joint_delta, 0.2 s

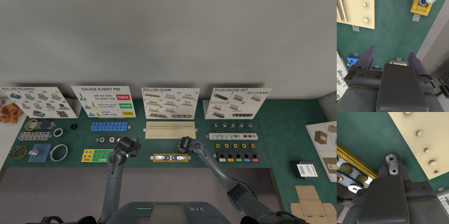R joints -4 16 -35 87 -33 -71 7, 288 -110 12, 0 0 -100, 88 -47 0, 28. L joints -26 -2 4 115 -34 -89 -60, 270 220 123, 0 0 -100, -100 1 0, 94. Torso joints 643. Base. Head 0 69. Camera 216 0 950, 36 0 -93, 0 -100 0

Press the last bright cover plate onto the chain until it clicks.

R500500500500500500500473 B500500500
